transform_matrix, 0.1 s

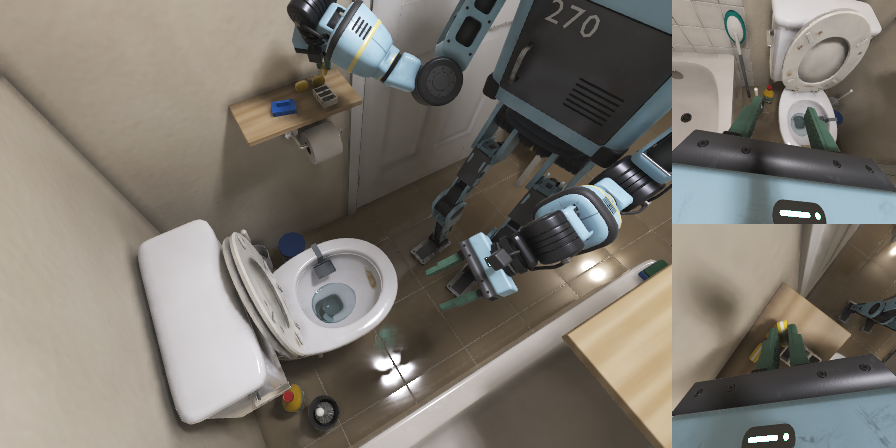R 315 -498 953, -34 -26 -90, -61 80 0, 13. L 521 112 883, 70 -33 -64, -43 -90 -1, 60. Base. Camera 806 150 1505, -31 -39 -87, -77 64 -1
right matrix: -0.720 -0.605 -0.340 0.315 -0.548 0.796 -0.256 -0.498 0.426 0.002 -0.905 0.953; gripper: 0.013
left matrix: 0.572 -0.434 0.696 0.521 -0.282 -0.901 -0.330 0.112 0.771 -0.007 -0.637 0.883; gripper: 0.060
base: 0.000 0.000 0.000

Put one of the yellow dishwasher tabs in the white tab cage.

right matrix: -0.846 -0.354 -0.399 0.334 -0.321 0.935 -0.149 -0.490 0.426 0.002 -0.905 0.952; gripper: 0.010
left matrix: 0.571 -0.435 0.697 0.521 -0.282 -0.901 -0.331 0.112 0.771 -0.007 -0.637 0.883
